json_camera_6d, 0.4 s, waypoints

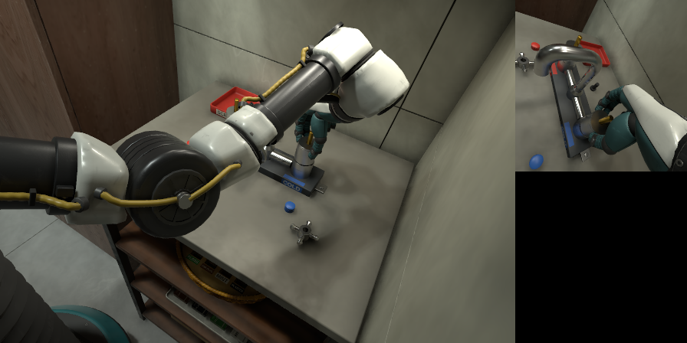R 104 -55 645, -11 71 70, -24 -70 67, 36, tips 15 20 124, 24 72 125, 6 72 125, -10 42 56, -22 42 51. Base. Camera 500, 11 -71 -70
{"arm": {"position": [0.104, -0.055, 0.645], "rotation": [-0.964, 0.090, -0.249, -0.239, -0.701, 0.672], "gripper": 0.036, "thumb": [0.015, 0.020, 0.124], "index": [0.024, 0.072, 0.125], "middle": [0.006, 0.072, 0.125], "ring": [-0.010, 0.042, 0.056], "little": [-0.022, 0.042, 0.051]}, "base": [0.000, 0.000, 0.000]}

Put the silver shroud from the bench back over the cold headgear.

{"arm": {"position": [0.104, -0.054, 0.646], "rotation": [-0.966, 0.089, -0.242, -0.234, -0.700, 0.675], "gripper": 0.022, "thumb": [0.016, 0.033, 0.122], "index": [0.023, 0.065, 0.124], "middle": [0.006, 0.065, 0.124], "ring": [-0.010, 0.042, 0.056], "little": [-0.022, 0.042, 0.051]}, "base": [0.000, 0.000, 0.000]}
